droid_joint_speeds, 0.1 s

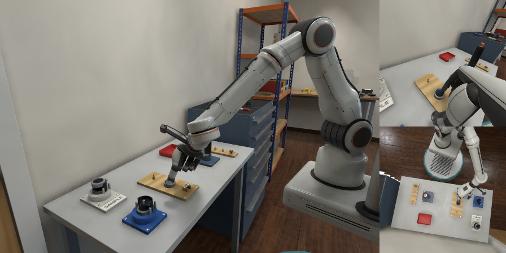R joints -54 25 109 -73 60 139, 536 391 865, 32 27 -91, 62 -79 -2, 43, tips 21 22 176, 21 110 178, 9 62 105, -14 57 94, -31 56 84. Torso joints 463. Base. Camera -38 898 1282, 66 -70 -28, -73 -68 -1

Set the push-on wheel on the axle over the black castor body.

[0.33, -0.24, 0.52, -0.45, -0.66, 0.16, 0.69, 0.000, 0.000, 0.000, 0.000, 0.000, 0.000, 0.000, 0.000, 0.000, 0.000, 0.000, 0.000, 0.000, 0.000, 0.000, 0.000, 0.000, 0.000, 0.00]
